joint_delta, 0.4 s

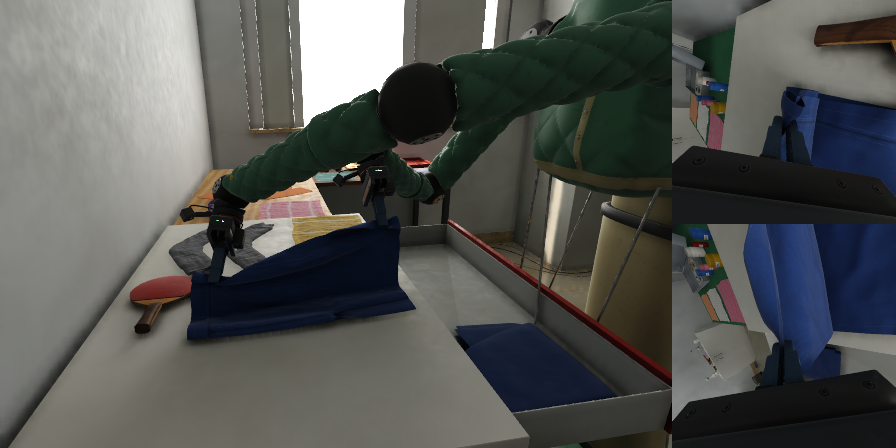R joints 21 32 -34 123 70 -81 55, 590 -35 990, 0 69 -72, -1 -72 -69, 4. L joints 80 2 -112 53 60 -96 53, 965 31 916, 19 68 -70, 0 -72 -70, 8. Torso joints 822. Base. Camera 836 825 1285, -15 -94 -32, -99 16 -2

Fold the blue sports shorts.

R567439443502444439587498 L517555515555528523504497 T499 B500500500
